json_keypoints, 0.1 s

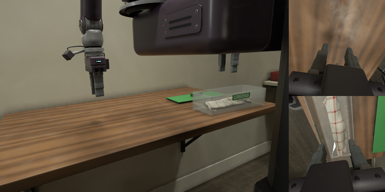R 307 -311 170, 1 -1 -100, 100 -7 1, 52. L 422 216 123, 0 0 -100, -100 -1 0, 40. Base. Camera -251 383 250, 86 -45 -22, -47 -88 -4
{"right": {"points": [305.9, -310.7, 290.2, 270.9, -309.1, 169.9, 343.0, -313.9, 170.5]}, "left": {"points": [421.9, 215.6, 243.0, 392.0, 215.4, 123.0, 452.0, 215.7, 123.0]}, "base": [0.0, 0.0, 0.000]}

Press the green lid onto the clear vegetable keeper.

{"right": {"points": [335.0, -314.5, 283.7, 301.7, -313.1, 163.4, 370.7, -317.7, 164.1]}, "left": {"points": [422.0, 215.7, 242.9, 392.2, 215.5, 122.9, 452.2, 215.7, 122.9]}, "base": [-0.1, 0.1, 0.000]}
